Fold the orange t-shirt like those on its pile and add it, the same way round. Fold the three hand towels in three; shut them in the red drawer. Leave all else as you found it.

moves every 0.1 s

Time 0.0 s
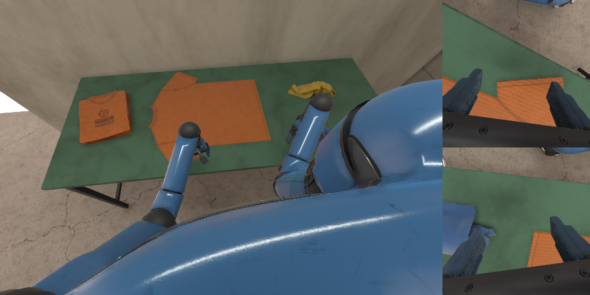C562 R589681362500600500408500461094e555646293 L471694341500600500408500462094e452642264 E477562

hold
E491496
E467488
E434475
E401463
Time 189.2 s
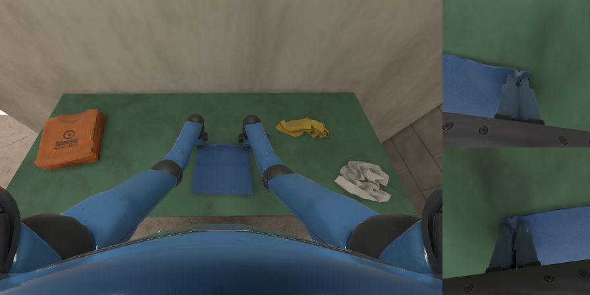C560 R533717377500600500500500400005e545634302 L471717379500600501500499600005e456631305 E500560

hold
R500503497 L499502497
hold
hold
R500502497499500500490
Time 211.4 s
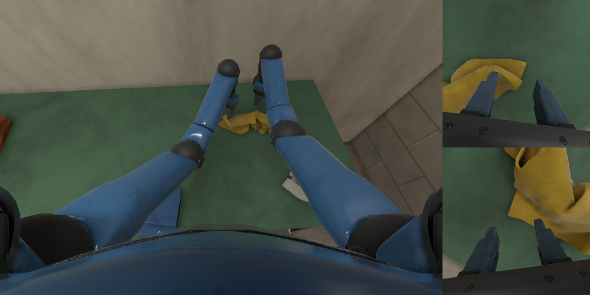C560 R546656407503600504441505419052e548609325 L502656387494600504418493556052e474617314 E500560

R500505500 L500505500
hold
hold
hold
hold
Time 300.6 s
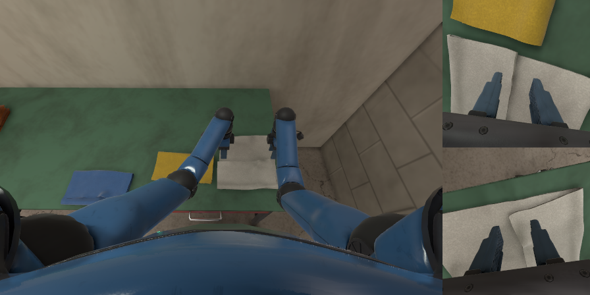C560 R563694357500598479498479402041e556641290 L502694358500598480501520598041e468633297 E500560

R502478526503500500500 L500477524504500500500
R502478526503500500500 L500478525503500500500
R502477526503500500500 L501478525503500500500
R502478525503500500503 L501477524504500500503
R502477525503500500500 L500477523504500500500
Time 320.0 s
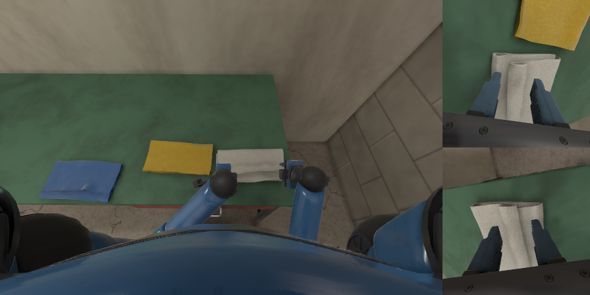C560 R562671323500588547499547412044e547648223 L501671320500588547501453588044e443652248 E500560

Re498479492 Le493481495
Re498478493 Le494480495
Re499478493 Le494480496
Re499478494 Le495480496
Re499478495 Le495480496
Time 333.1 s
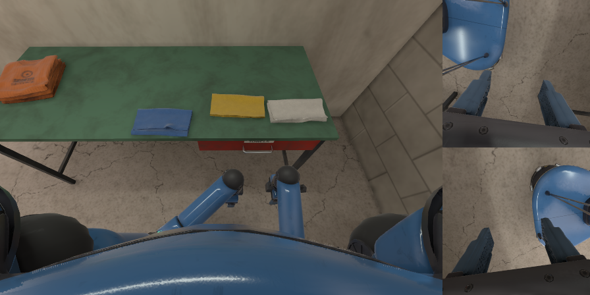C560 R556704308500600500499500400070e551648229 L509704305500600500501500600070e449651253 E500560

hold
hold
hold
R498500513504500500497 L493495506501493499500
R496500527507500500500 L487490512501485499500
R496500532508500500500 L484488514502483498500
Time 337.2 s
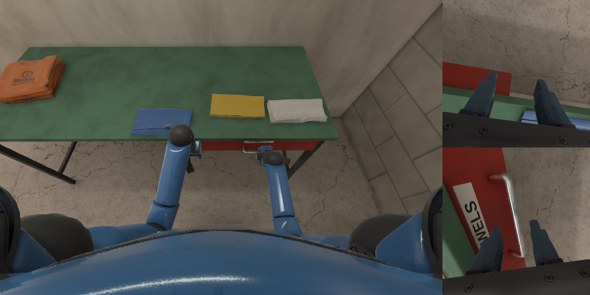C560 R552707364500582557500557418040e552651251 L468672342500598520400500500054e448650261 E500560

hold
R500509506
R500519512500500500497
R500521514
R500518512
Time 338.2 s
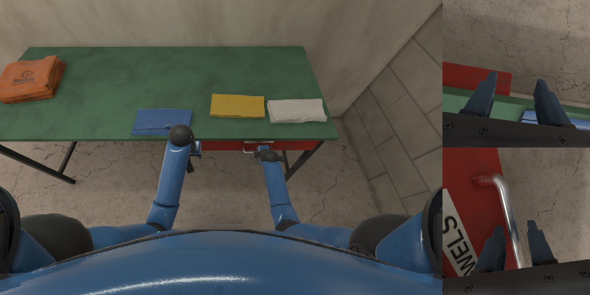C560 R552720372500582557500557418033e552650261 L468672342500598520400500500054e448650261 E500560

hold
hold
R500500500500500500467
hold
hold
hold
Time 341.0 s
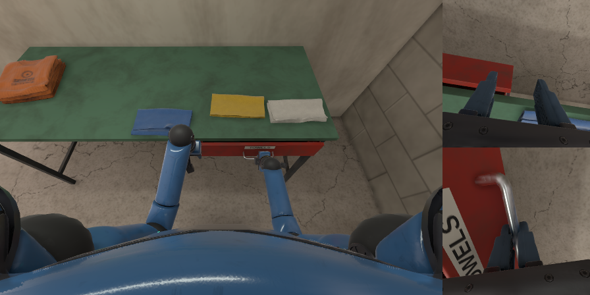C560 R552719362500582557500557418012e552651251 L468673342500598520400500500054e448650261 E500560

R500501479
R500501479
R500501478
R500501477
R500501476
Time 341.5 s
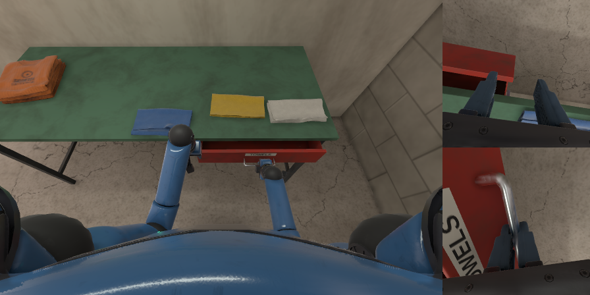C560 R552719353500582557500557418012e552650240 L468672342500598520400500500054e448650261 E500560

R500501475
R500501472
R500501470
R500501469
R500501469
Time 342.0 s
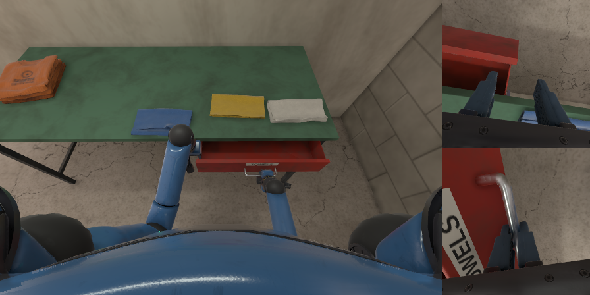C560 R552719337500582558500558418012e553648227 L468672342500598520400500500054e448650261 E500560

R500501469
R500501469
R500501470
R500501471
R500501473
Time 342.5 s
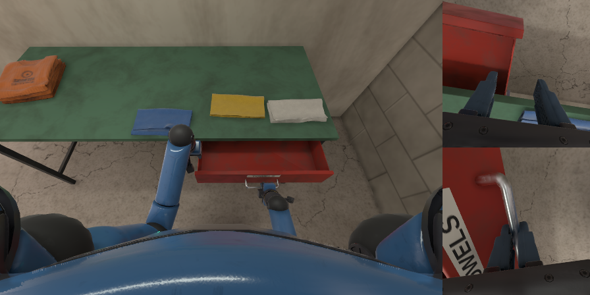C560 R552719322500582558500558418012e553643213 L468672342500598520400500500054e448650261 E500560

R500501476
R500501478
R500501480
R500501481
R500501482
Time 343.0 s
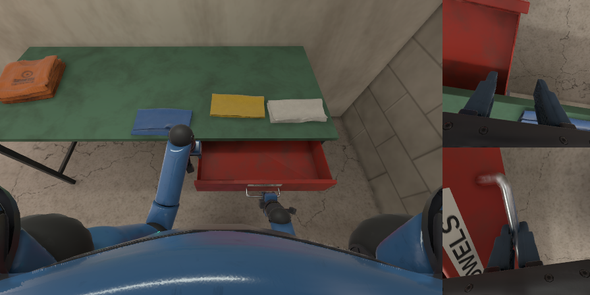C560 R552719311500582558500558418012e554639204 L468672342500598520400500500054e448650261 E500560

R500501483
R500501484
R500501486
R500501488
R500501492
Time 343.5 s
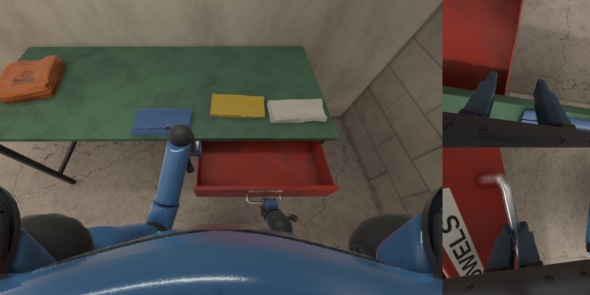C560 R552719304500582558500558418012e554636199 L468672342500598520400500500054e448650261 E500560

hold
L500499500
R500501498
R500501498500501500524
hold
hold
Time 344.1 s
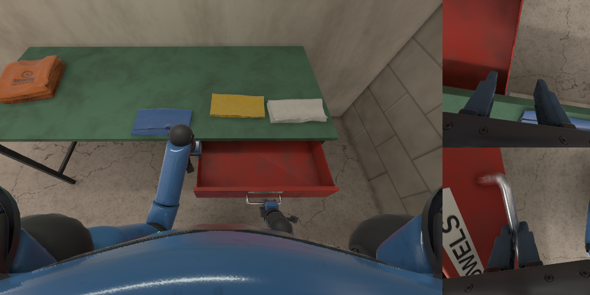C560 R552719303501582558500558418012e555635198 L468672342500598520400500500054e448650261 E500560

hold
hold
hold
hold
L500500500
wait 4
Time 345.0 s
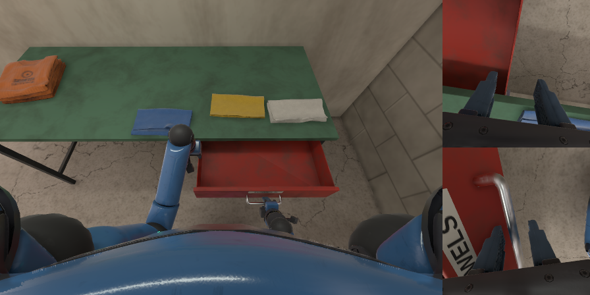C560 R552720303501582557500557418036e555635198 L468672343500598520400500500054e448650261 E500560

R500497494
R500493488
R500489487
R500487488500500500504
R500486491
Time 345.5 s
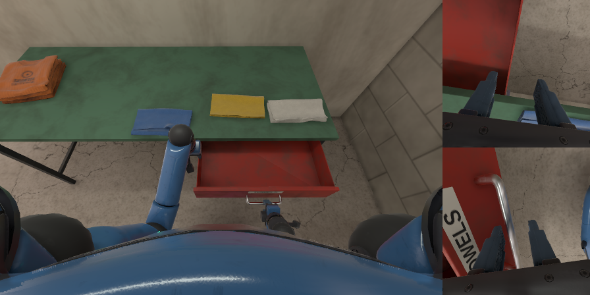C560 R552715298501582557500557418036e556631193 L468672343500598520400500500054e448650262 E500560

R500484494
R499480498499502500500
R498477500498504500504
R497471502497506501500
R496466503497508501500
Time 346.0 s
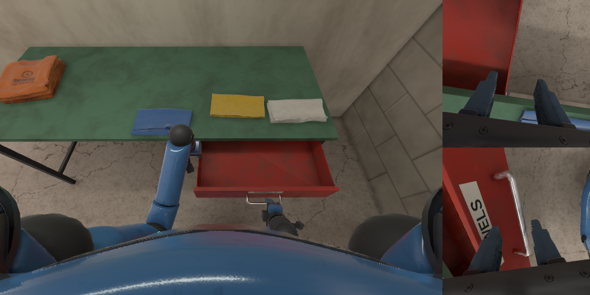C560 R551703297503584555495555417043e565628191 L468672343500598520400500500054e448650261 E500560

R494465504497508500500 L499500500
R492466505497508500503 L497500501500500499500
R490469506497509501500 L495500501
R488474508496510502500 L494500501500500499500
R485480510496511505500 L493500501499500499500
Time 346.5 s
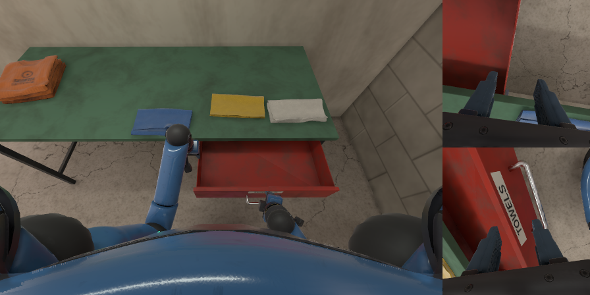C560 R546686299510587549480550416046e579632201 L466672343502598520400502500054e448650261 E500560

R482484512497512507500 L491500502
R479486516497512508500 L490500503500500499500
R476487519497512509505 L489500503
R473488522497513509500 L488500502500501499500
R471488523497513508500 L487500502
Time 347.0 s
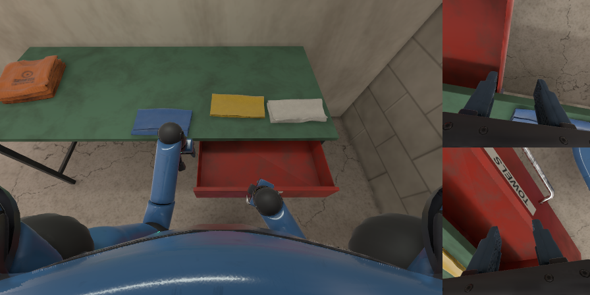C560 R534678309507591542453540421046e572643218 L461672344504598520400503501054e447650262 E500560

R469490525497512508500 L485500503499500499500
R469492525497513508500 L484500504
R469493525497513509500 L483501504500500499500
R470495524497513509503 L483501504500500499500
R471497523496513508500 L482500504500500499500
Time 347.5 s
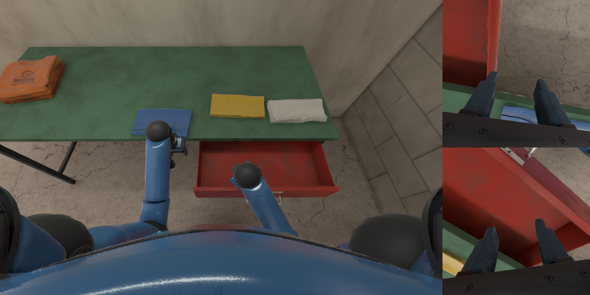C560 R518674322502593535429526434054e558650241 L452673346506598519400506501054e445650263 E500560

R472499523496514508500 L480499505500500499500
R472499523496515507500 L479500505
R472500522496516507500 L479501505499500499500
R472500522495516507500 L478501505
R472499522495516507500 L476500505500500499500
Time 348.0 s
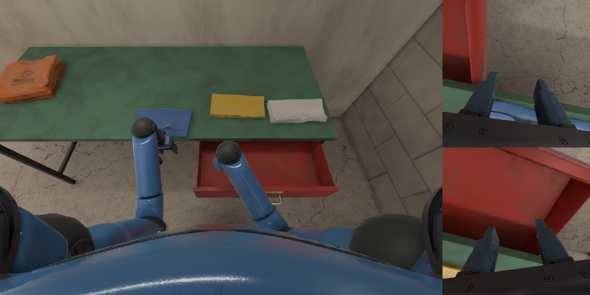C560 R502674335498596527411511456054e545650259 L440673349508598518400508501054e443649266 E500560

R471499522496515507500 L475500505
R471500523496515507500 L475500505
R471499523495516507500 L475500505500500499500
R471499524495516507500 L474500506
R471499524496516507500 L472501507499500499500
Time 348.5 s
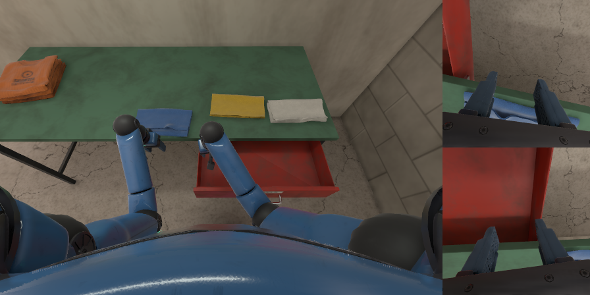C560 R486674348493598520401496485054e534645275 L427673352510598518400510501054e439648271 E500560

R473499522496515507500 L474501506
R483499513498509504500 L484500503
hold
hold
R501499499
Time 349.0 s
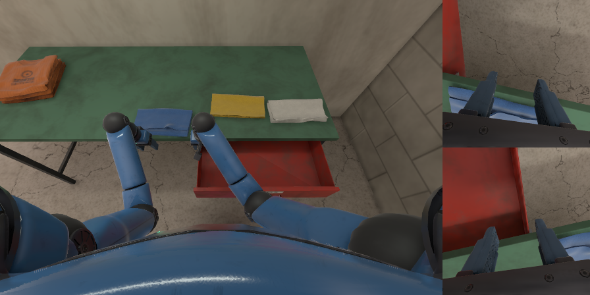C560 R479674354490598517400490500054e529641282 L419674354510598517401510501054e437647274 E500560

hold
hold
R499501501 L499500501
hold
hold
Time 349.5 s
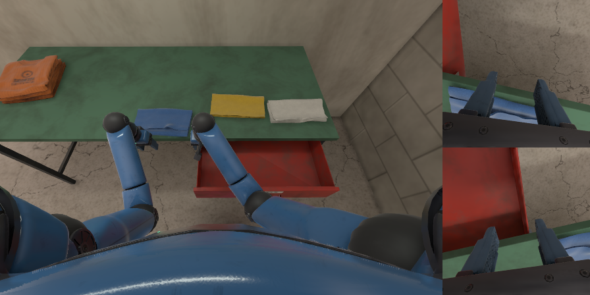C560 R479674354490598518401490499054e529641282 L419674354510598517401510501054e437647274 E500560

hold
L500500500 B502501500
B506505500
B513510500
R499501502499500500500 B520516500
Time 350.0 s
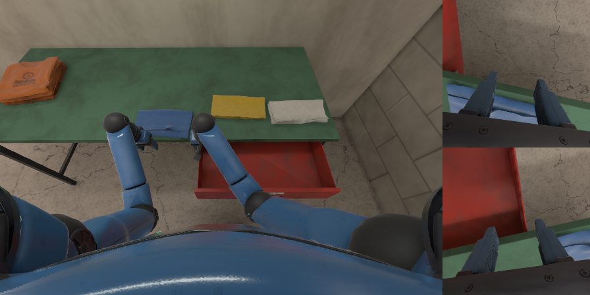C560 R478674354490598518401490499054e528641283 L419673355510598517401510501054e435647275 E500560

B526520501
B530523501
B532525501
B533526500
B533526500
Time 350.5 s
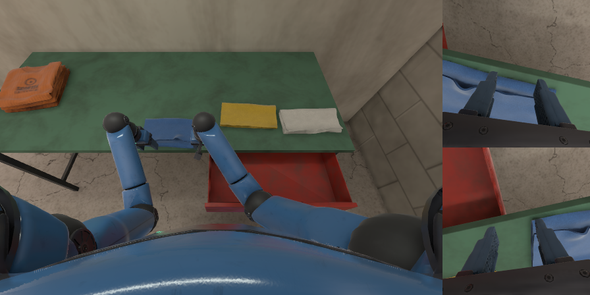C560 R479674354490598517401490499054e529641282 L419674354510598517401510501054e437647274 E500560

B531524501
B527522501
B523518501
B517514500
B511508500
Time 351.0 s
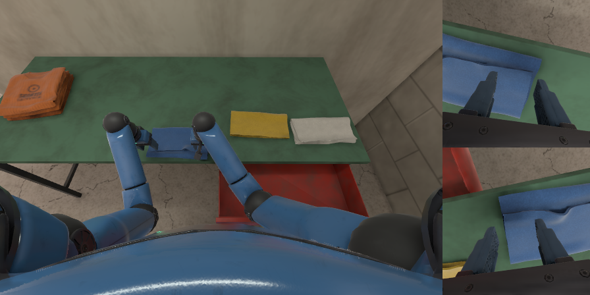C560 R479674354490598517401490499054e530641281 L419674354511598517401511501054e437647273 E500560

hold
hold
hold
hold
hold
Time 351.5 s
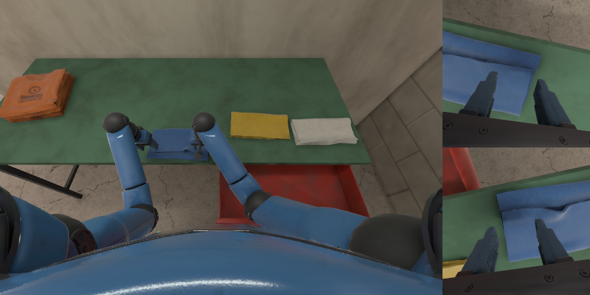C560 R478674354490598517401490499054e528641283 L419673354510598517401510501054e436647275 E500560

R499501502 L499502502
R500505506498501501500 L499506507498501499500
R500510511495502502500 L499510513495501498500
R500513514494502503500 L499512516494501498500
R500513516495502503500 L498513517494501498500
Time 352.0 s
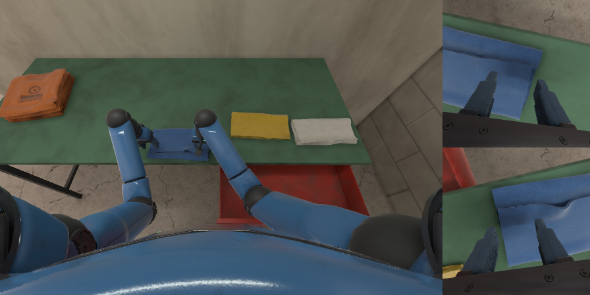C560 R478678358488599512401487502054e528639287 L419678359513599511401513502054e435645280 E500560

R500512515495502503500 L498513516495501497500
R500511514495502503500 L498512516495501497500
R500512514495502503500 L498512516495501498500
R500512513495502502500 L498511514495501498500
R500509508497501501500 L499509509
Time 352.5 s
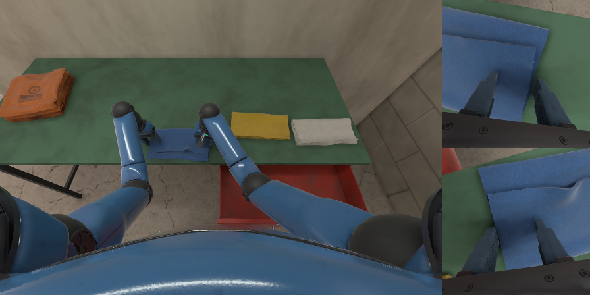C560 R478685366483599502402483508054e527634295 L418685367518598500402518502054e431639292 E500560

R500506503 L499506504
R500505500 L500505500500500500500
R500505499 L500504499
R500506499 L500504499
R500508499 L500505500
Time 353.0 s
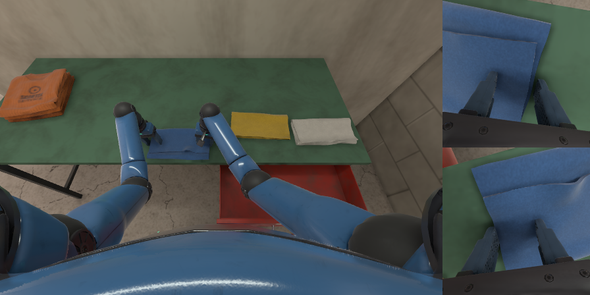C560 R478687368483598502402483508054e527633297 L418688369518598500402518502054e431638293 E500560

L500504501
hold
hold
R500501499
R501495499
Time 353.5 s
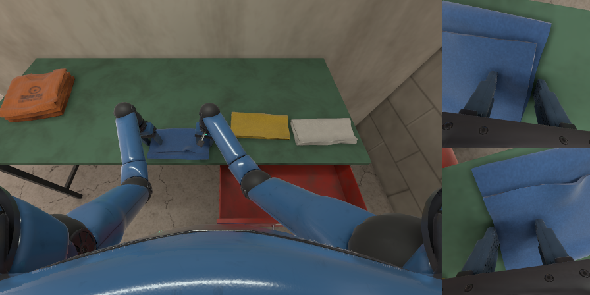C560 R478686368483599502402483508054e526633297 L417688369518598500402518502054e431638294 E500560

R502496499
R504499499
R503502500
R501504501
R500505501
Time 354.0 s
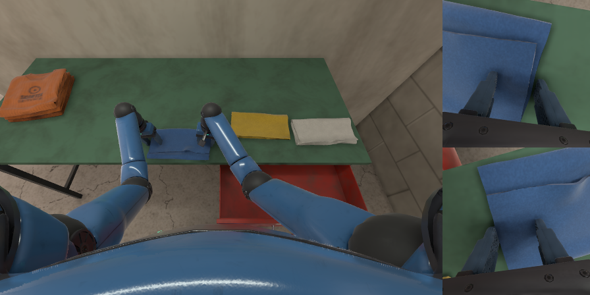C560 R480686367483598502402483508054e527634296 L417688369518598499402518502054e431638293 E500560

R500505501
R500506500
R499507500
hold
R500506500
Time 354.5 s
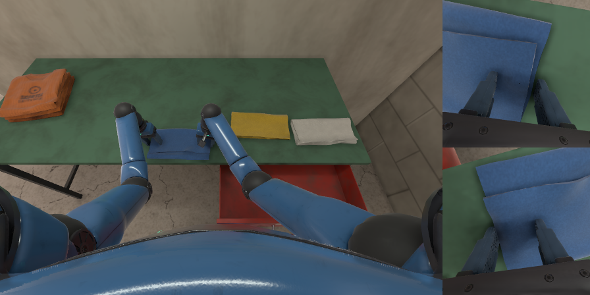C560 R480687367483599502402483508054e527634296 L417688369518598500402518502054e431638294 E500560

hold
hold
R499500500
R499495500
R499491501
R500488501
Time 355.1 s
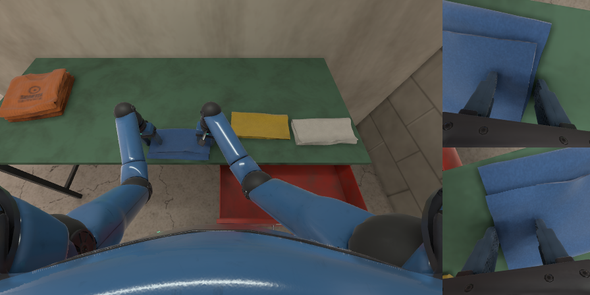C560 R479684367483599502402483508054e527634296 L417688369518598499402518502054e431638293 E500560

R500491501
hold
hold
hold
R501503500
R502505500
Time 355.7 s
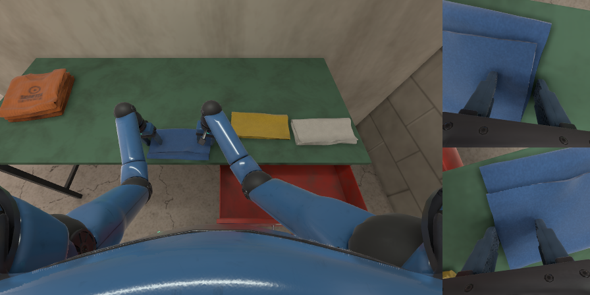C560 R480683367483598502402483508054e527634296 L417688369518598499402518502054e431638293 E500560

R503506500500499500500
R503506500
R502506500499499500500
R500506501
R500505501
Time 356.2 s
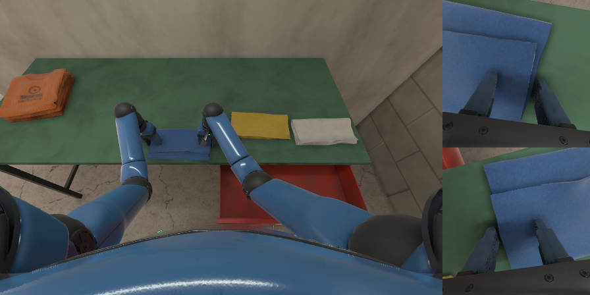C560 R481686367483598501402483506054e528634296 L417688369518598499402518502054e431638293 E500560

R500505501
R500506501
R500505500
R500503500
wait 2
R498502501500500501494 L501502500500501499493
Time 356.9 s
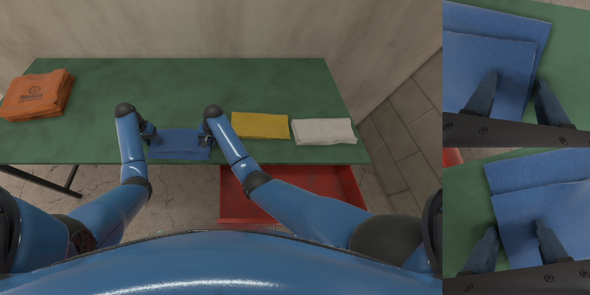C560 R481688367482598501402482506054e528634296 L417688369518598500402518502054e431638293 E500560

R497502501500500502489 L502502500500501498487
R496502501 L504502501500500498500
R495502500500500502482 L505502501500500498481
R496502500500500502500 L504502500500500498500
R498501500500500502490 L502501500500500498490
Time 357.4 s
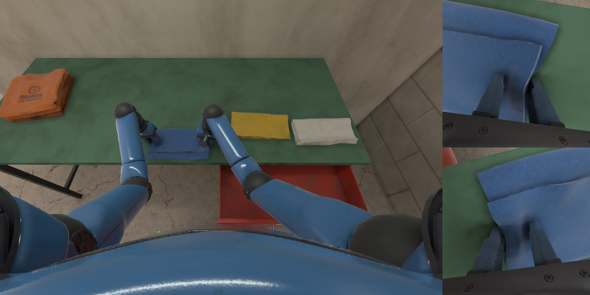C560 R479688367479598501402479506037e528634295 L419688368521598500402521502036e431638293 E500560

R497501500500500502490 L503501500500500498500
R497501500500500501494 L502501500500500498496
R497501500500500501500 L503501500
R497502500500500502493 L503501500500500499493
R497501500500500502500 L503501500500500498500
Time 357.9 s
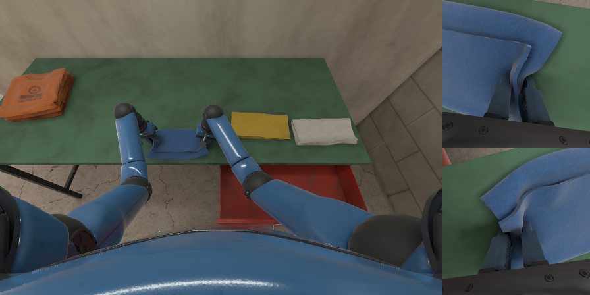C560 R477688367476597502403475506019e529634295 L421688369524597500403524503019e431638293 E500560

R498501500 L503501500
R499502500500500501500 L502501500499500499500
hold
hold
R500501499500500500491 L501501500500500500491
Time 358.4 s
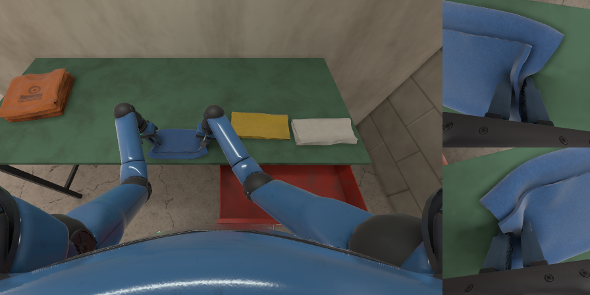C560 R477688367474597502404474506019e529635295 L421688368526597499403526502019e430638293 E500560

hold
hold
L500501500
hold
hold
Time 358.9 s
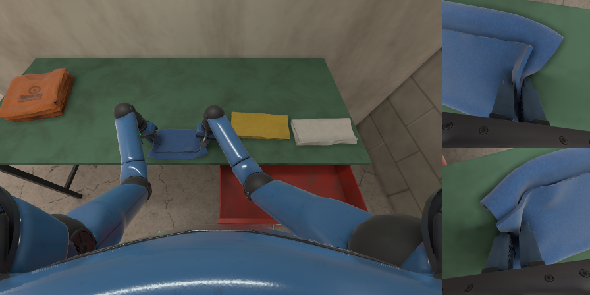C560 R477688367474596502404473506015e529635295 L422688368526597499404526502013e430638293 E500560

R500502500499500499493 L500502500500500500494
hold
R500502499500499499493 L499502500500500500495
R500502499500499500493 L499502500500500500495
R501502500499500500494 L499502500500500501495
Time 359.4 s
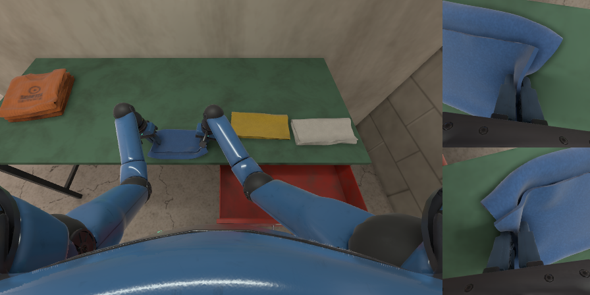C560 R476688367474596502404474506012e528634295 L422688369527596499404527502010e430638293 E500560

R501502500499500499494
R501502499500500499494
hold
hold
R501496500500499500500 L499496500501499500500
